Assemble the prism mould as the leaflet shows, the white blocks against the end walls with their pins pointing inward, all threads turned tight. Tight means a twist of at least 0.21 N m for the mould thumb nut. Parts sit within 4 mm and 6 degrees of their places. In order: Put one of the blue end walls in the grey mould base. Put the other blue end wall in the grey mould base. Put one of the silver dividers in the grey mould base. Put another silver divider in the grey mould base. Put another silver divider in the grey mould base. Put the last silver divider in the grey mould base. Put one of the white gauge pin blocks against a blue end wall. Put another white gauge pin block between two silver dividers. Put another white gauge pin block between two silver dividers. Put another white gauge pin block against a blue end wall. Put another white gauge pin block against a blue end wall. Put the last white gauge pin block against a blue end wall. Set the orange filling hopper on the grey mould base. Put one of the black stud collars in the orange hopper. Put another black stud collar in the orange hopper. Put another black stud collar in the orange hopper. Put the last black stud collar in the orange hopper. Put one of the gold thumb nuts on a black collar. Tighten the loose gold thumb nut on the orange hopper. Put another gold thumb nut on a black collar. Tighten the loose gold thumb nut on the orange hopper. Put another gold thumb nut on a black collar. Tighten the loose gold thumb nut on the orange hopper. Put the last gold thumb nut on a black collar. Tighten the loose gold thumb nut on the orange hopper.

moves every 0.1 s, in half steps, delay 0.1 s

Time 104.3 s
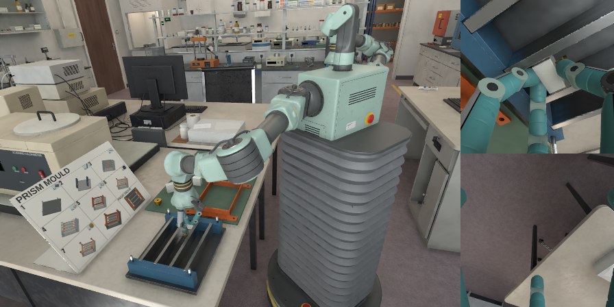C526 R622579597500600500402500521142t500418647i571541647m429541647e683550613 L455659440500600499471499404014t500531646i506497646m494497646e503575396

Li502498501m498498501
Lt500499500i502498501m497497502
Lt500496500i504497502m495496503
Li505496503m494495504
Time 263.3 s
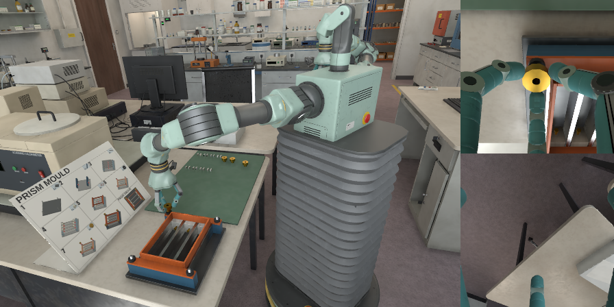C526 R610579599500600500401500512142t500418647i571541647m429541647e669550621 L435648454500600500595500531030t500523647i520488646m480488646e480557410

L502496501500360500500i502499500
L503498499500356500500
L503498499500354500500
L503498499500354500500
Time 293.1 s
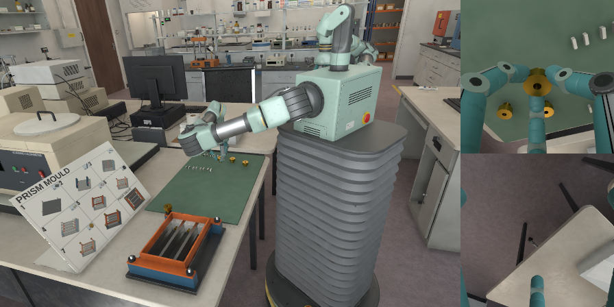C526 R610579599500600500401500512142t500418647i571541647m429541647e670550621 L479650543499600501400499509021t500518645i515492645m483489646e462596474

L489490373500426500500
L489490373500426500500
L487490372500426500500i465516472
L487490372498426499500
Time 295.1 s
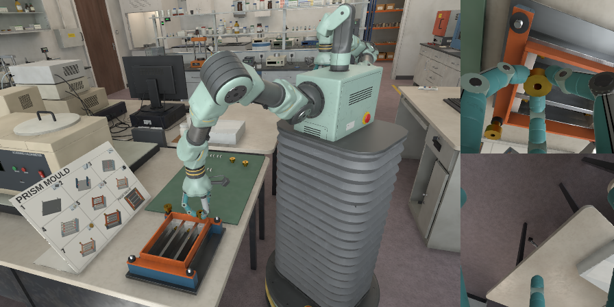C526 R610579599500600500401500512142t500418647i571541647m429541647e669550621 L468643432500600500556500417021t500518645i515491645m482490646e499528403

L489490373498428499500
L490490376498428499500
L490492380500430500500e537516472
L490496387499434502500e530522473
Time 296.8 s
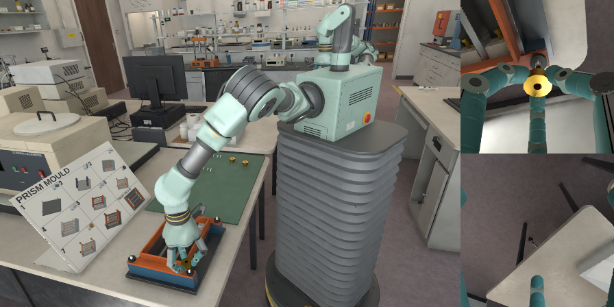C526 R610579599500600500401500512142t500418647i571541647m429541647e669550621 L463645386500600500600500496021t500518645i515491645m482490646e511535393

L507518504
L504514500
L504508500500500500500t499473484i465516473m537522467
L503502499t499473484m537522469
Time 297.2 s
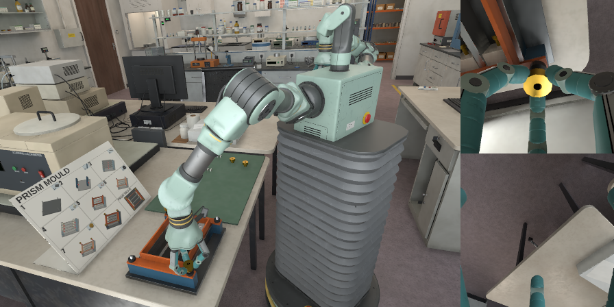C526 R610579599500600500401500512142t500418647i571541647m429541647e669550621 L464648387499600500600501496021t500518645i515491645m482490646e510536392

hold
hold
L503502499500534500500
L503502499500568500500e510516489
L503502499500608500500
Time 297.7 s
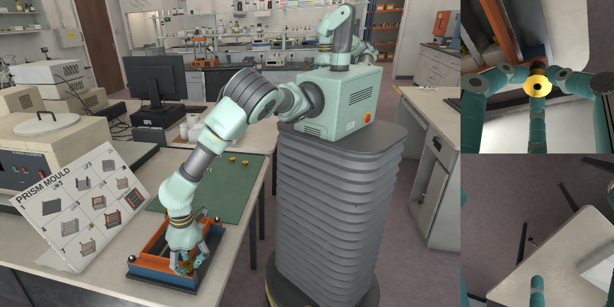C526 R610579599500600500401500512142t500418647i571541647m429541647e669550621 L464648387499600500600501492021t500518645i515491645m482490646e510536392

L501502498501630498500
L501502498501644498500
L500502500500648500500e513518489
L500502500500648500500
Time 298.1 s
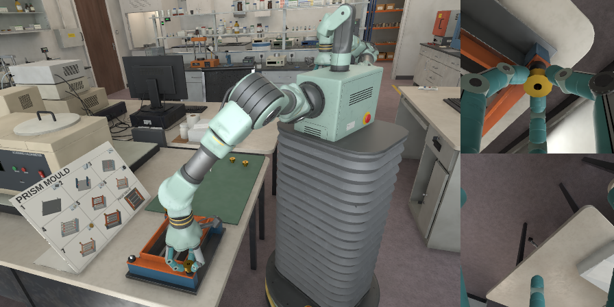C526 R610579599500600500401500512142t500418647i571541647m429541647e669550621 L464648387500600500571500429021t500518645i514491645m482490646e513538390

L501502503500648500500
L501502503500650500500e509516491
L501502503500650500500t499473484i467516474m538520469
L501502503501650498500
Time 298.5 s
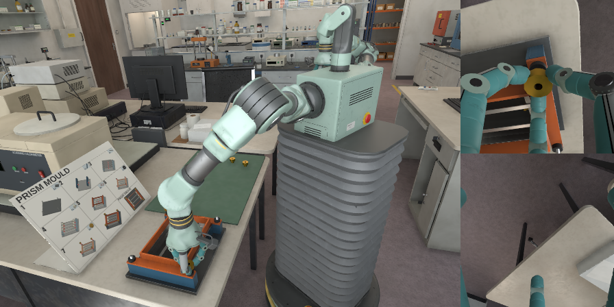C526 R610579599500600500401500512142t500418647i571541647m429541647e669550621 L465648386500600500490500400021t500518645i514491645m482491645e515541389

L500502504501648498500e503514495
L502502505501650498500
L504502506500650500500
L504502506500650500500
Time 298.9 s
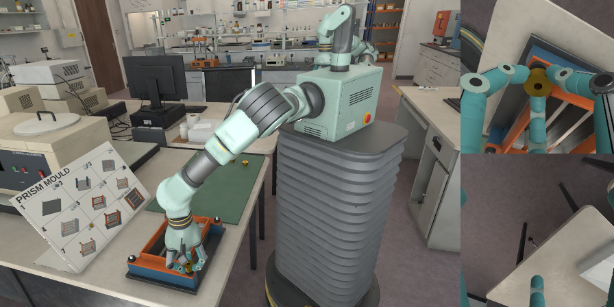C526 R610579599500600500401500512142t500418647i571541647m429541647e669550621 L464648386501600500417500445021t500518645i515492645m482490645e516543388

L504502506500648500500e505510496
L506502505501648498500
L506502505501648498500
L506502505501650498500t499473484m537521468
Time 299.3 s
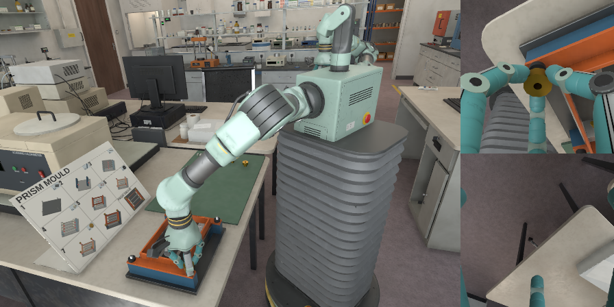C526 R610579599500600500401500512142t500418647i571541647m429541647e669550621 L464648386500600499405500530021t500518645i515492645m483490645e517543387

L507502504500650500500e505508496
L507502504500650500500e507510495
L508502502500648500500t499474484m536521469e507510495
L508502502500648500500t499474484e502510496
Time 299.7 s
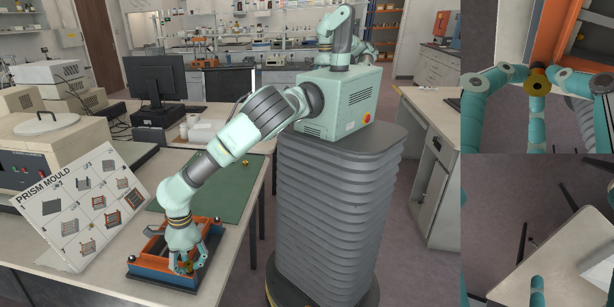C526 R610579599500600500401500512142t500418647i571541647m429541647e669550621 L464648386499600499464501593021t500518645i515492645m483490645e518544387

L506502501500646500500t499474485e501504498
L506502501500628500500t499474485
L507502499498604499500
L507502499499566497500
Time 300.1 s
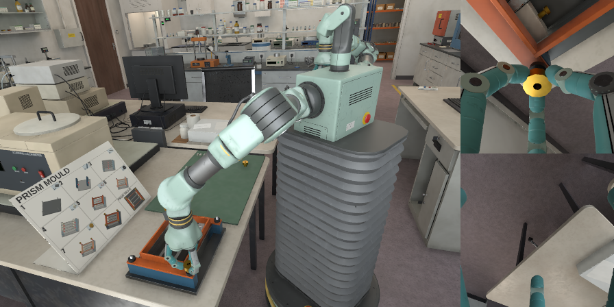C526 R610579599500600500401500512142t500418647i571541647m429541647e669550621 L464649387499600500546501589021t500518645i515491645m483490645e518545386

L505502498
L505502498501510498500
hold
hold
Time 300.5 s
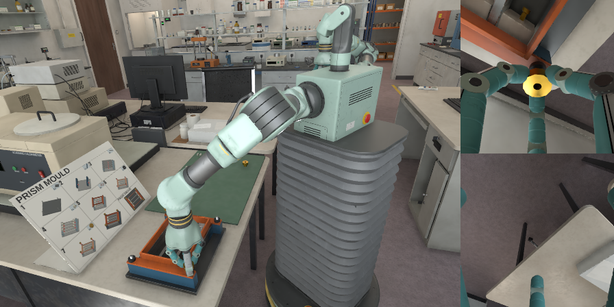C526 R610579599500600500401500512142t500418647i571541647m429541647e669550621 L464649387500600499570501572021t500518645i515491645m483490645e518544386

Lt499480489i473513482m529518479
L505500498t500493497i490504495m511507495
L505500498500496500500t500501500i501500500m500500501
L505500498500488500500t500502500i501499500m499499500e506506496
L505500498500462500500t500503500i502499500m498499500
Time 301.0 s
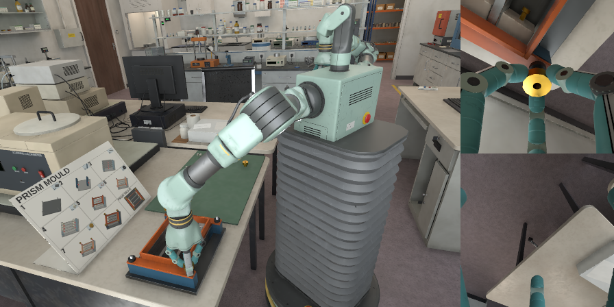C526 R610579599500600500401500512142t500418647i571541647m429541647e669550621 L464648387499600500569501572024t500519645i517491645m482489646e518544386

L505498498500432500500t500504500i502498500m497499500
L504498497500396500500m497499500
L503496499500374500500m498499500e497498501
L503496499502360501500
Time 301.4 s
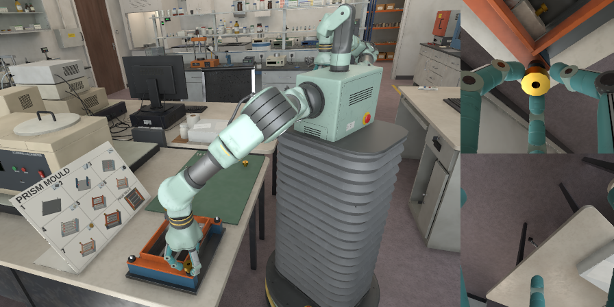C526 R610579599500600500401500512142t500418647i571541647m429541647e669550621 L464649386500600499531501595031t500523645i520489646m479487646e519544386

L503496499502356501500
L503496499500356500500t500499500
L503496499501356498500e494496504
L500496500500356500500t500501500i501499500
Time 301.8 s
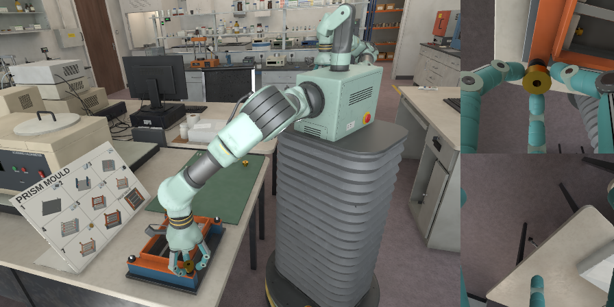C526 R610579599500600500401500512142t500418647i571541647m429541647e669550621 L464648386500600499449501586032t500523645i520488646m478487646e518544387

L500496500500356500500i502499500m499500500
L503498499500356500500t500502500e496496503
L503496499500356500500t500502501i502499501
L503496499500354500500t500502501i502499501e499498502
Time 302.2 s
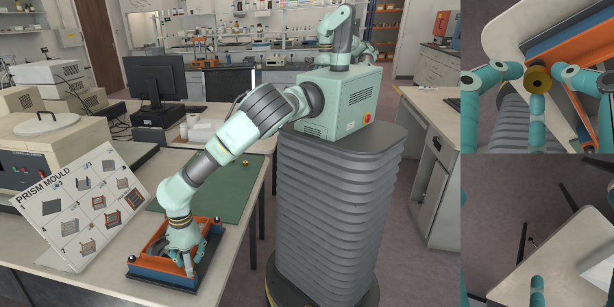C526 R610579599500600500401500512142t500418647i571541647m429541647e669550621 L464648386501600500401501516034t500525645i522487646m478487646e517543387

L503496499500354500500t500502501m499499501
L501498498500356500500
L501496498500356500500e494494504
L500496500500356500500
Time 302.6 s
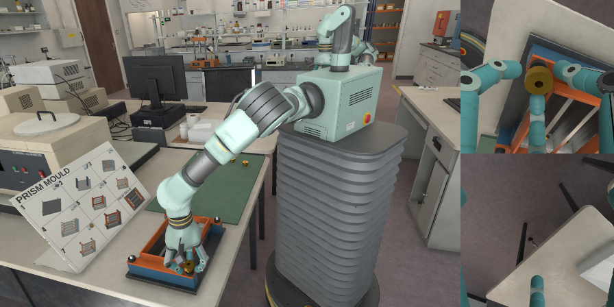C526 R610579599500600500401500512142t500418647i571541647m429541647e669550621 L464648386501600500424501435038t500527646i523487647m477486647e516542388

L502496501500354500500
L503498499500356500500e490492506
L503496499500356500500
L501496498500356500500
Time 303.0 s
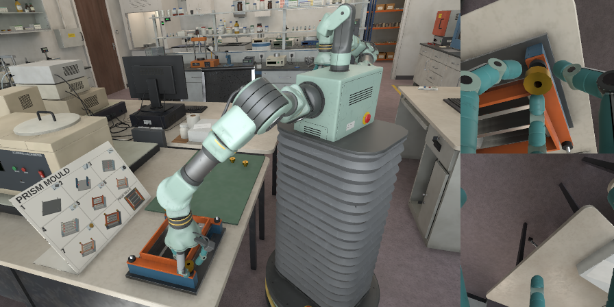C526 R610579599500600500401500512142t500418647i571541647m429541647e669550621 L464648386500600500501500400038t500527646i523487647m476486647e515540389

L501496498500354500500e486488511
L501498498500356500500
L501498498500358500500e486488511
L501496498500376500500
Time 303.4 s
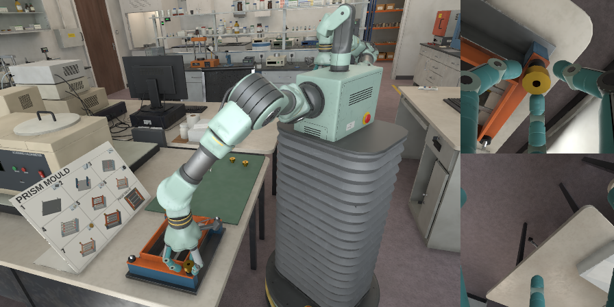C526 R610579599500600500401500512142t500418647i571541647m429541647e669550621 L464648386500600500577500437038t500527646i523487647m476486647e513538390

L501496498500400500500
L502496501500438500500
L503496499500470500500
hold
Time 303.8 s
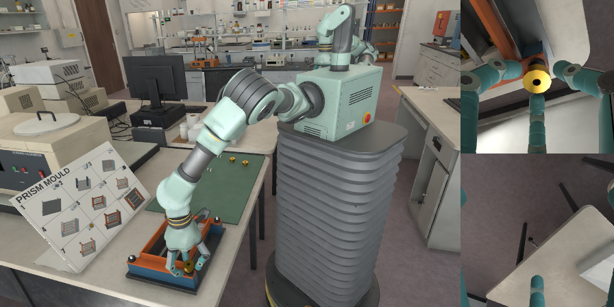C526 R610579599500600500401500512142t500418647i571541647m429541647e669550621 L464648386500600500599500487038t500527646i523487647m476486647e510536392

L503498499
hold
Lt500496500i497502500m504503500
L502498501500498500500t500490500i496502500m505503500
L503496499500494500500t500495500i496503500m505503499
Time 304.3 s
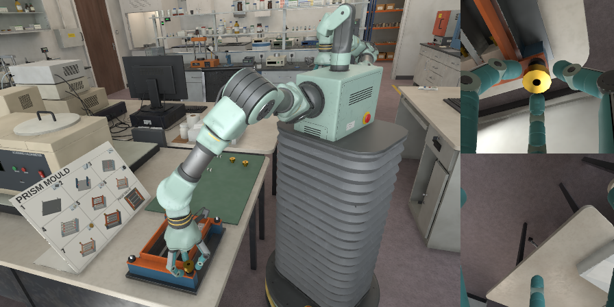C526 R610579599500600500401500512142t500418647i571541647m429541647e669550621 L464648386500600500599500489037t500526646i523487647m477486647e510536393

L503496499500498500500t500495500i496503500m505503499
L502496501500504500500t500501500i496503500m505503500e506504496
L502498501500510500500t500495498i494503498m505503498e507506495
L501498498500518500500t500484492i481510489m517510490e507506495
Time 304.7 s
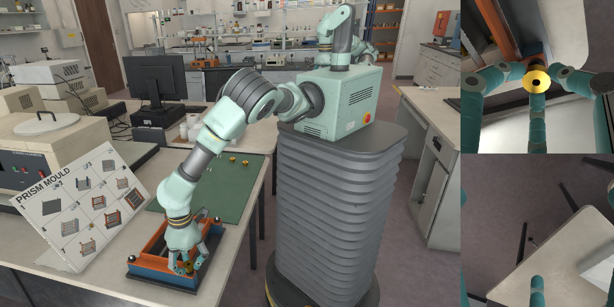C526 R610579599500600500401500512142t500418647i571541647m429541647e669550621 L464648386500600500600500490026t500521647i519489647m482490647e510536393

L503498499500542500500t500476487i474515482m526514482
L503498499500572500500t500478489i476515484m524513484
L503496499499606502500t500479489i476516483m525512484
L502496501501628503500t500479489i476517483m526512483e517512489
